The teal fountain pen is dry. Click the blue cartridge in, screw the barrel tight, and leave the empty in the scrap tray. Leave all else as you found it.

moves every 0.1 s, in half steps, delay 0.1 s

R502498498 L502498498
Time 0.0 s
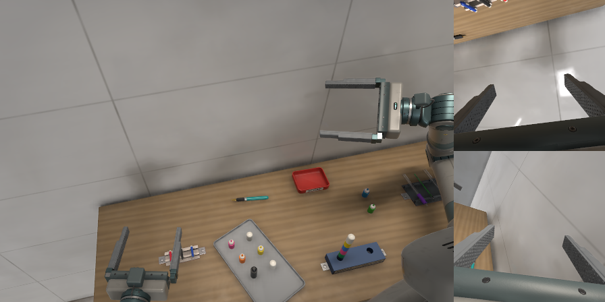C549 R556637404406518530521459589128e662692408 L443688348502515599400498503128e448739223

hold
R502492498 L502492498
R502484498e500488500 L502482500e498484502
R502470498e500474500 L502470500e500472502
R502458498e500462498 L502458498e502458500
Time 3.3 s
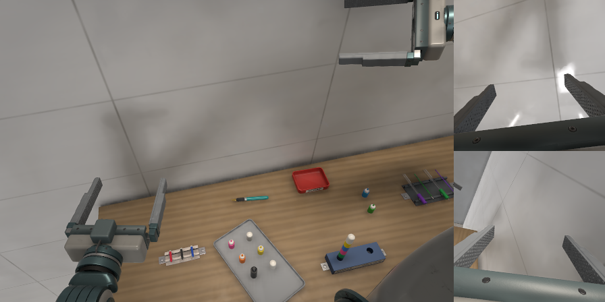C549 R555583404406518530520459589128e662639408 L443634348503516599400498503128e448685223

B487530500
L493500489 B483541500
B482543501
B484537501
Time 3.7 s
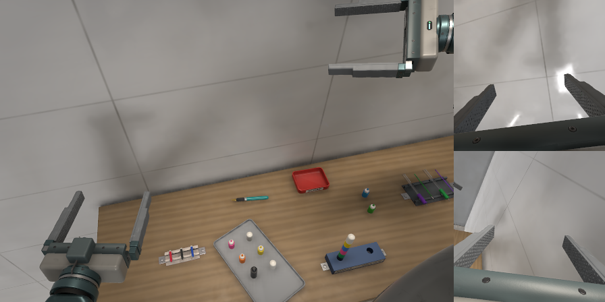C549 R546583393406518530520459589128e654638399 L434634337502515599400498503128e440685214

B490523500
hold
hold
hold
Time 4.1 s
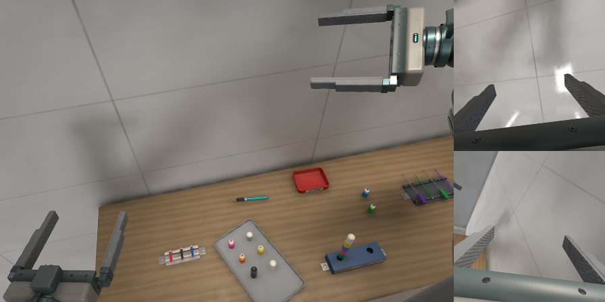C549 R539583385406518530521459589128e647639390 L427634330503515599400499503128e431685205

hold
hold
hold
hold
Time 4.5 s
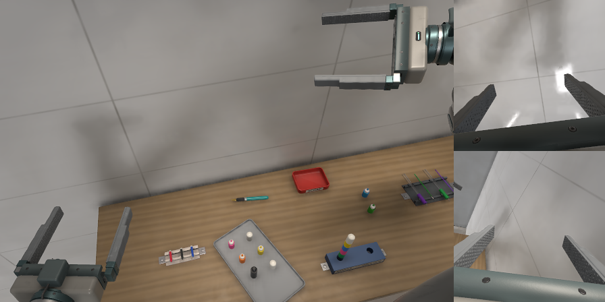C549 R540583386406518530520459589128e647639391 L428634331502515599400498503128e432685206

hold
hold
hold
hold
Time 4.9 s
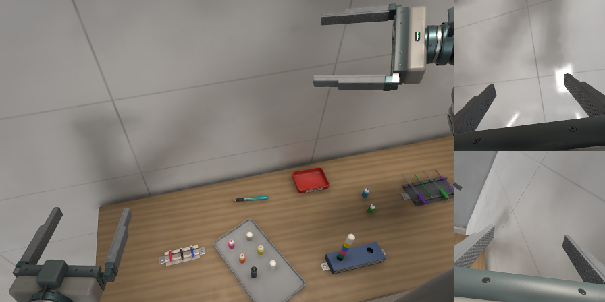C549 R540583386406518530520459589128e646639391 L428634331502515599400498503128e432685206

hold
R498510498500500498460 L502504502500504502460
R496526500497500494460 L505510510500508504460
R488556503495500488460 L510522521503516508460
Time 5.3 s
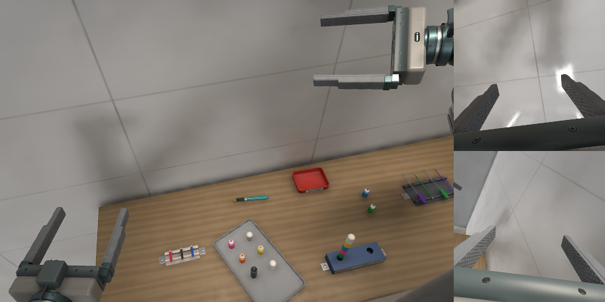C549 R539584386406519530520459589108e646639391 L428635331503515599400498504102e432685206

R483582506490498483460 L513532533503524510460
R475610509488498479460 L516546543503532514460
R471628511485498475482 L519554548504538516482
R469640511485498471500 L519558552504540518500
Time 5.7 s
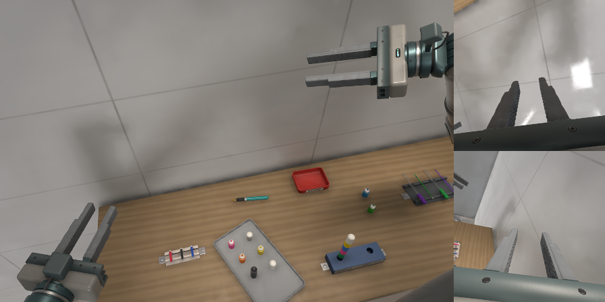C549 R536598388409530528516462591036e646643389 L430641337517515597402491518030e432685207

R469642511485498471500 L521560552504542518500
R469642509485498471500 L521560552504542520500
R471642509485498471500 L521560552506542519500
R471642509485498469500 L521560550506542519500
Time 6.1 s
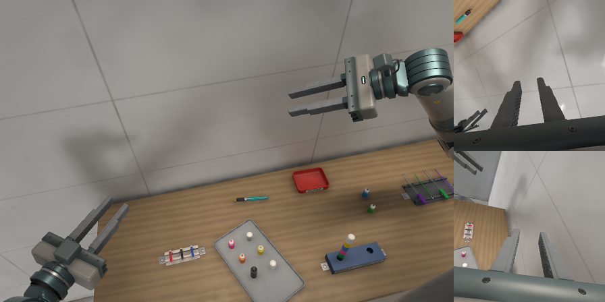C549 R530623390414546523509469595036e645652387 L433651346539515591411481541030e429686214

R471642511485498469500 L521562550504542520500
R471640509485498471500 L521562550504542520500
R473642509485498471500 L519562550504542520500
R473640509485498471500 L519562548504542518500
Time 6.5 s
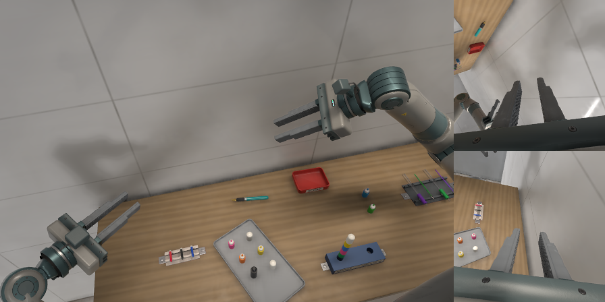C549 R525647392424562517503476597036e641659385 L436662355558518579426471561030e427687229

R473640509487498471500 L519562548504542518500
R473640509487498471500 L519562548502542520500
R473638509487498471500 L517562549504542520500
R473638509485498471500 L517562547504542520500
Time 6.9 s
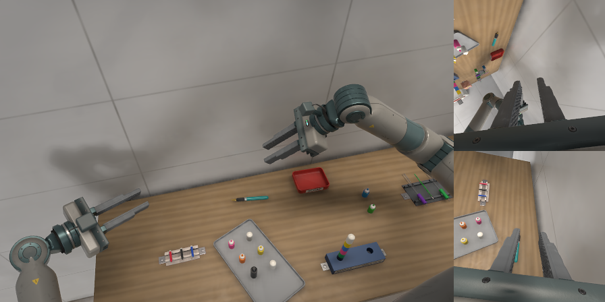C549 R519671394435575510498484599036e635665383 L439673364574523563447462576030e425686247

R473638509485498471500 L515564547504540520500
R475636509485498471500 L515562547502540520500
R477634508487498473500 L514558543502538520500
R481628506490498477500 L512548535502532516500
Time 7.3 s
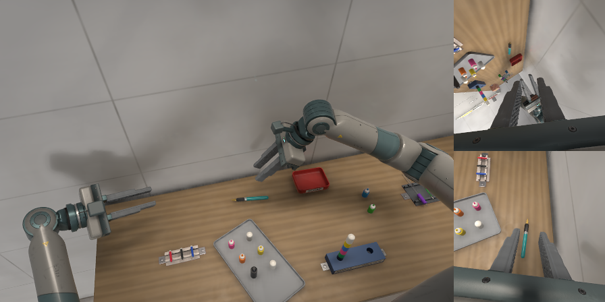C549 R514695396449586502494494600036e627671382 L441684372584530544471456585030e425681266

R484622506492500483500e460536480 L509536525501524514500
R492606503e475538476 L508522515501514508500
R496588498497500494500e487536475 L505510508501508506500
R500562500
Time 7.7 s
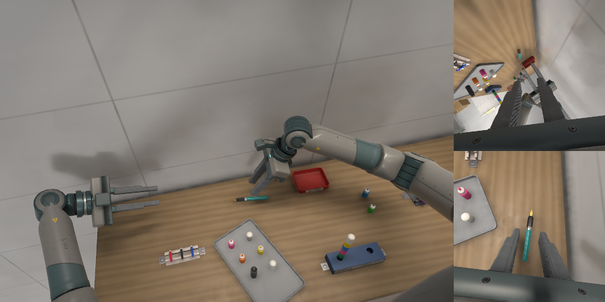C549 R512715397457590497494500600036e620676379 L442691377588535533486454587030e426675280

R502542498
R502522500
L502498500
hold
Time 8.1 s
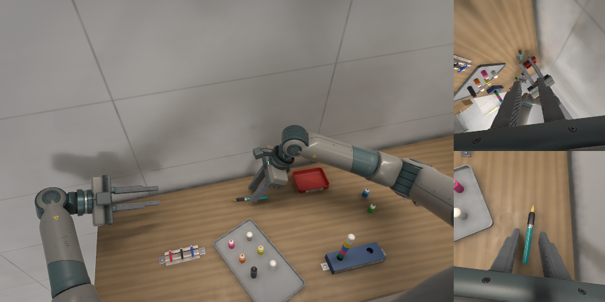C549 R511723397458591497493500600036e620680376 L442691377588536532487453588030e426674282

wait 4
R502496498 L504496498
R504496498
L504496496
L504496498
R502498498
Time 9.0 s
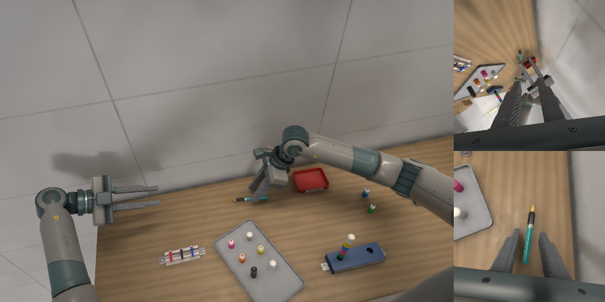C549 R512723397458591497493500600036e620680376 L442691377588536532487453588030e426674281

hold
hold
R504504498500500502490
R506514499
R508524499500502500500
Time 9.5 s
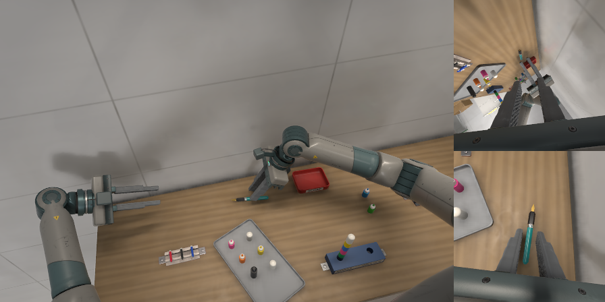C549 R512723396458591497493500600026e620680376 L443691377588536532487453588030e426674281

R508528499
R506526499 L502498498
R504520500
R502514500
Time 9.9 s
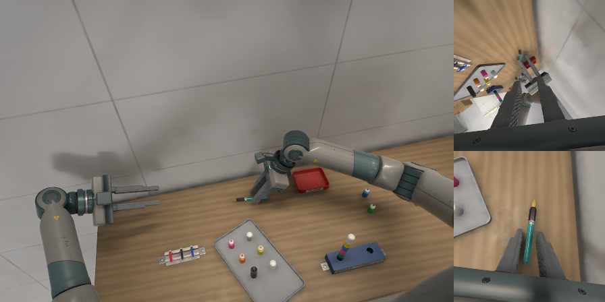C549 R513728397458591497494500600026e622681375 L443691377588536532487453588030e426674281

R502510500
hold
R502502498
hold
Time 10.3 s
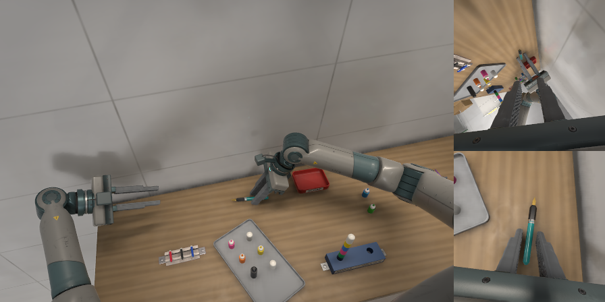C549 R513730397458591498494500600026e622682374 L443691377588536532487453588030e426674281

hold
hold
R502500498500500500474
hold
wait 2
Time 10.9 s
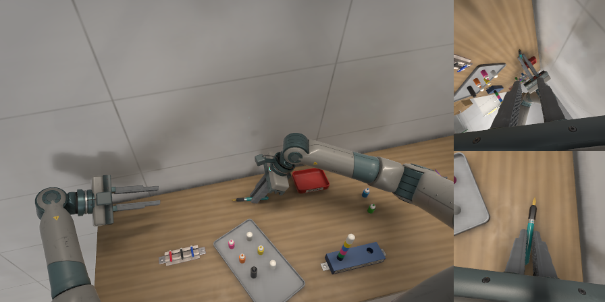C549 R513730396458591498494500600011e622682374 L442691377588536532487453588030e426674281

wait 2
R500494500 L502498500
R500484500500500502500
R500460500500498504500
R500436498499494508500 L502498500
R489412495497490512500
R475404491496486517500
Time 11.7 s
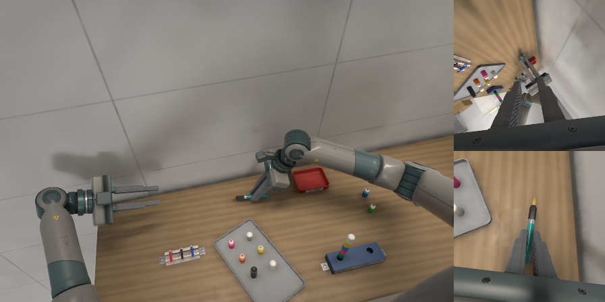C549 R513725397456590497493500600011e622681375 L442691377588536532487454588030e426674281

R448410485496484521500
R422426480496482522500
R395446475494482523500
R376460468494482523500 L502498498
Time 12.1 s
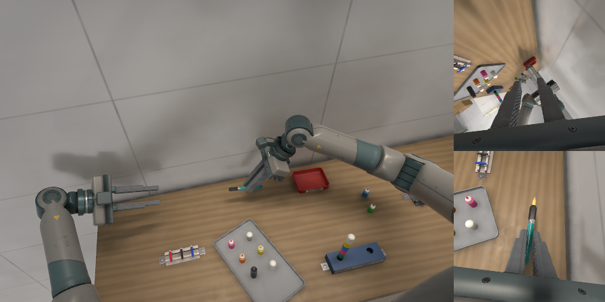C549 R505710395448585491485501599011e619677379 L443691377588536532487454588030e426674282

R368468467496482524500e396508490
R368472467496482524500
R376474470496484522500
R391476473496486521500
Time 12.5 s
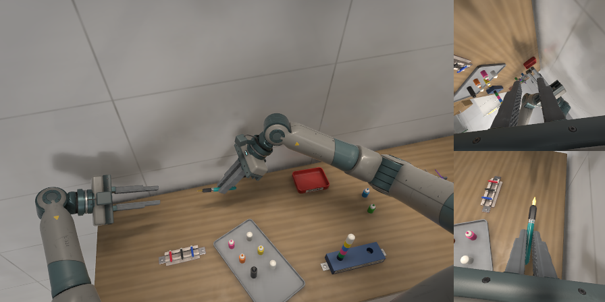C549 R484704390439577482473501596011e603677378 L442691377588536532487453588030e426674282

R420480480498490516500
R446486485499492512500
R473490493
hold
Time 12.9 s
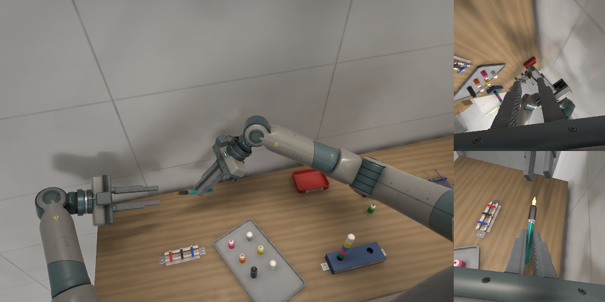C549 R468701386433570476466500594011e591677376 L442691377588536532487453588030e426674281

R500498498
hold
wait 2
L510500501
L521504506
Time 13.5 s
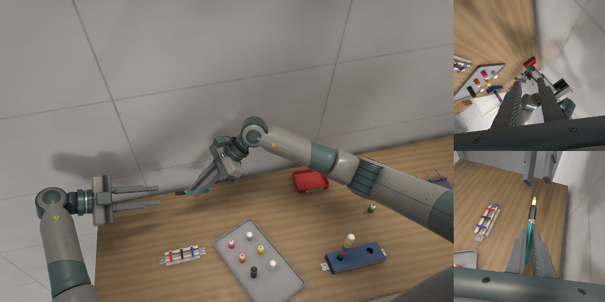C549 R466701385432569475466500594011e590677376 L442691377588536532487453588030e426674281

L539512512
L554518517
L560520518e531528513
L560520518
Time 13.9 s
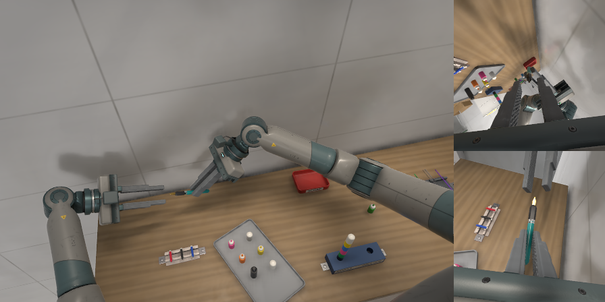C549 R466701385432569475466500594011e590677376 L447693379588536532487453588030e428677282

L552516517502500500500
L546514513
L533510509
L523506506
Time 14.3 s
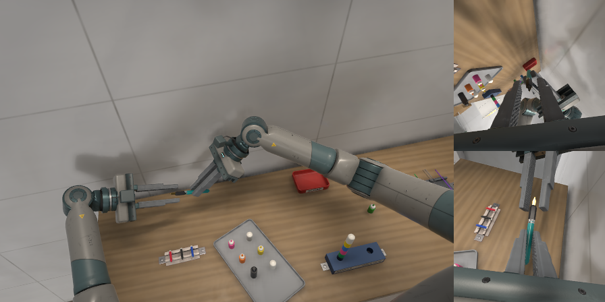C549 R466701386432569475466500594011e590677376 L456696382588536532487453587030e432681283

L514502503
hold
hold
L502498500500500500470
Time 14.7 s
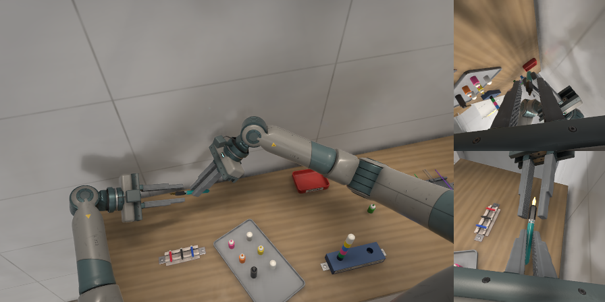C549 R466701385432569475466500594011e590677376 L459698383588536532487453587030e433682283

hold
hold
hold
hold
hold
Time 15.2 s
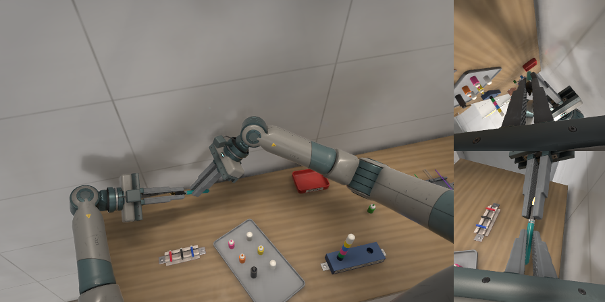C549 R466701386432569475466500594011e590677376 L459698383588536532487453587011e433682283

L504496498460484486500
L504496498421468472500
L504496500391454461500
L502498500381450458500
L502498500379450456500
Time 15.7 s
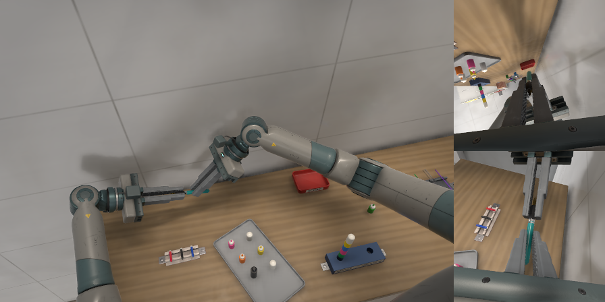C549 R466701385432569475466500594011e590677376 L459698383588536532470488595011e432681283

L502498498377450454500e494490505
L504498498377450456500
L504498498377450456500
L504496498379450456500
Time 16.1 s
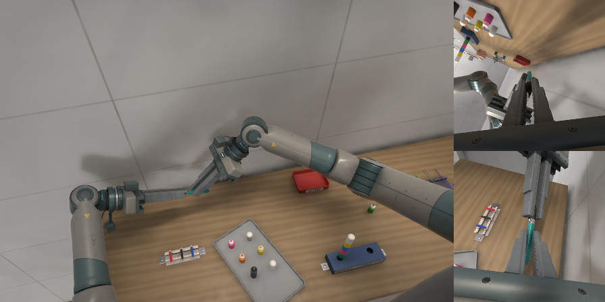C549 R466701386432570475466500594011e590677376 L459698383588536532452559565011e431680282

L504496500379450456500
R502498500 L502498498379450456500
L504496500377450456500
L504498500377450454500e492490503
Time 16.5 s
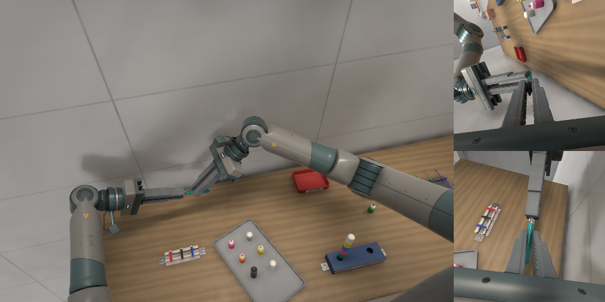C549 R466701385432569475466500594011e590677376 L459698383588536532464593495011e428678281

L504496498377450454500
L504498498379450454500
L504496498379450456500
L504496498379450456500
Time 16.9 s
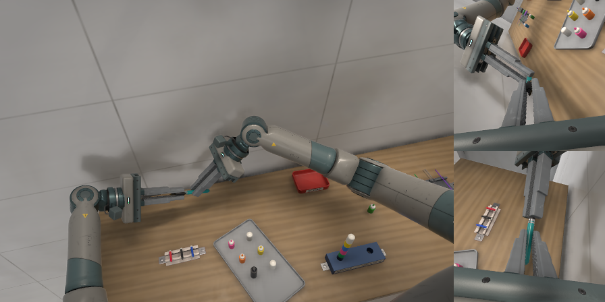C549 R466701386433570475465500594011e590677376 L459698383588536532499569427011e426676280

L504496500377450456500
L504496500377450454500e493484507
L504498500377450454500
L504498498379450454500
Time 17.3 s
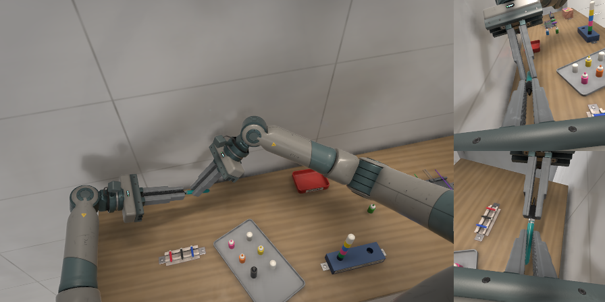C549 R466701386432569475466500594011e590677376 L459698383588536532534501406011e423673279

L502498498379450456500
R502498498 L502496498379450456500
L504496500383454458500
L504498500417466470500
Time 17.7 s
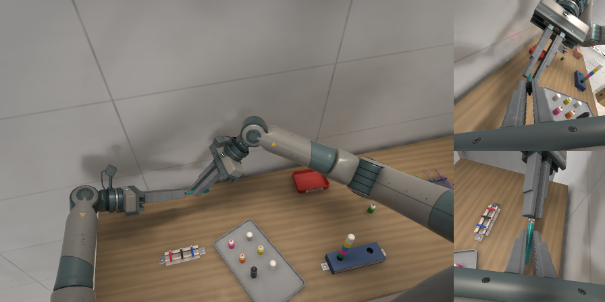C549 R466701386432569475465500594011e590677376 L459698383588536532548433443011e421669278

hold
L504498500485494493500
hold
hold
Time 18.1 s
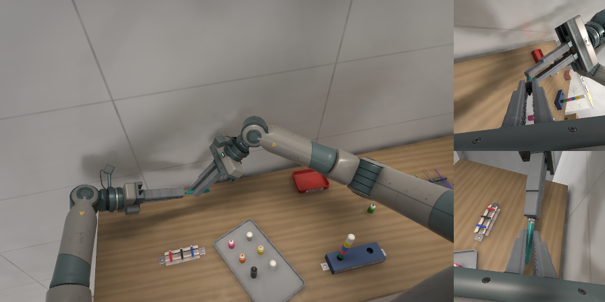C549 R466701386432569475466500594011e590677376 L459698383588536532544413479011e419667278

hold
R502498498500500500510
R502498498500500500509
L502498498
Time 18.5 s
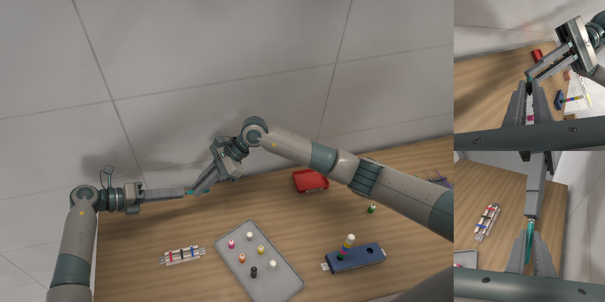C549 R466701386432570475466500594022e590677376 L459698383588536532543412479011e420667278

hold
L502498498521508508500
L502496498559522522500e513516507
L504496498592538535500
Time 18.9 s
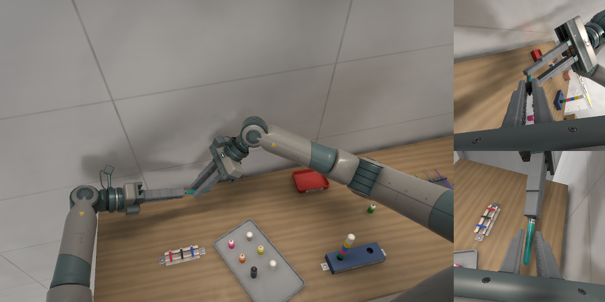C549 R466701386433570475466500594020e590677376 L459698383588535532544413476011e420668278

L504498500611546541500
L502498500617548542500
L502498500619548544500
L502498498621548544500
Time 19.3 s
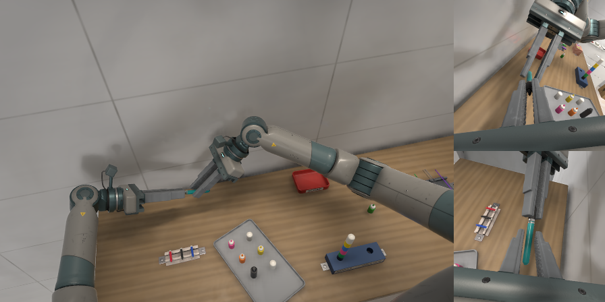C549 R466701386433570475466500594020e590677376 L459698383588536532546453425011e422671279

L504496498621548544500
L504498498621550544500
L504498500621550544500
L502498500621550544500e522520514
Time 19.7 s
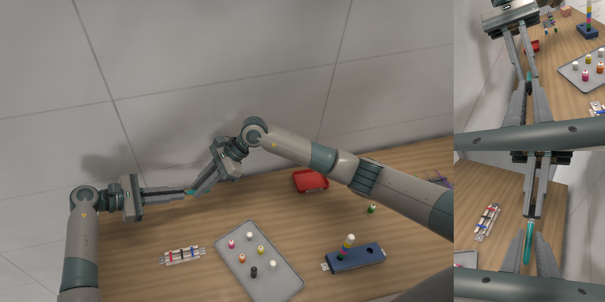C549 R466701386433570475466500594020e590677376 L459698383588536532524525406011e424674279

L502496500621548544500
L502498498619548544500
L504498498619548544500
L504498500621550544500
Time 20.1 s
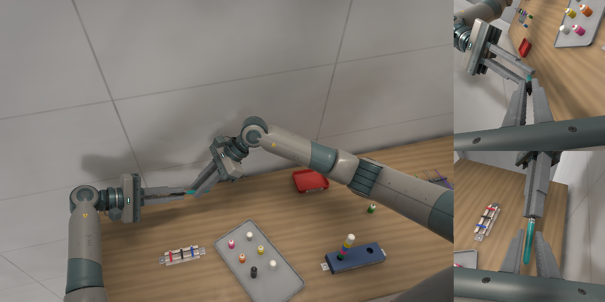C549 R466701386433570475466500594020e590677376 L459698383588536532487582444011e427677280

L504496500621550544500
L502496500621550544500
L502496498619550544500
L504498498619550544500
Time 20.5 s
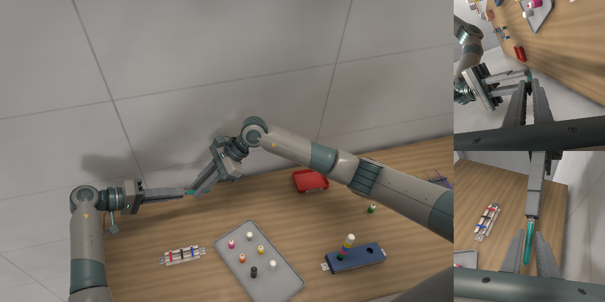C549 R466701386433570475466500594020e590677376 L459697383588536532457589516011e429679281

L504498498619550542500e520512514
L504498500621550542500
L502498500621550542500
L504498500621548544500
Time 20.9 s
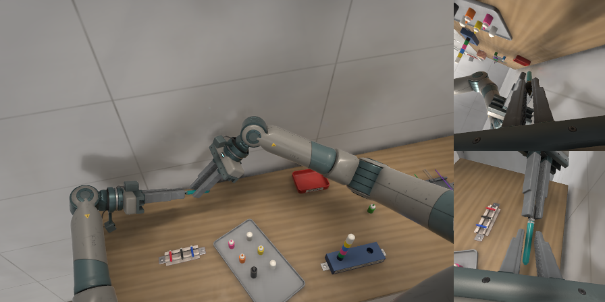C549 R466701386433570475466500594020e590677376 L459698383588536532454542578011e431681282

L502498498621548544500
L502498498621548544500
L502496498621550544500
L504498500619550544500
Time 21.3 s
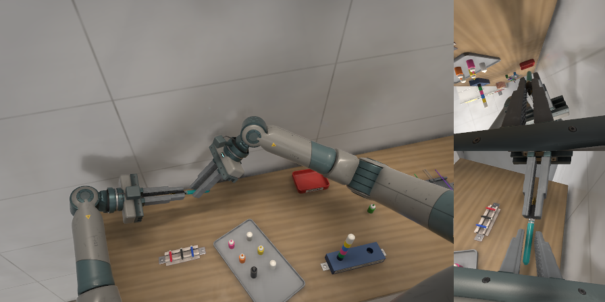C549 R466701386433570475466500594020e590677376 L459698383588535532478469593011e433682283

L504498500619550544500e516504514
L504496500600540536500
L504498500563524524500
R504498500500500502480 L502498498506502503500
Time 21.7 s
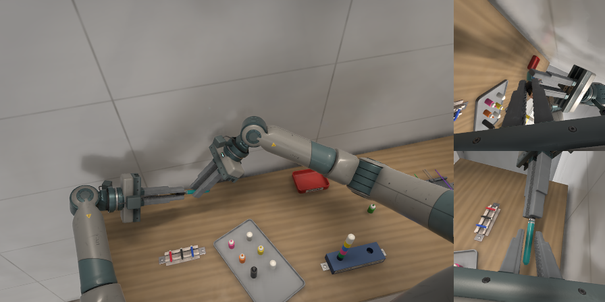C549 R466701386433570475466500594020e590677376 L459698383588535532514417553011e435683284

L502498498450480483500
L502498498410464467500
R502498500500500500500 L502496498389454461500
L502496498381452458500
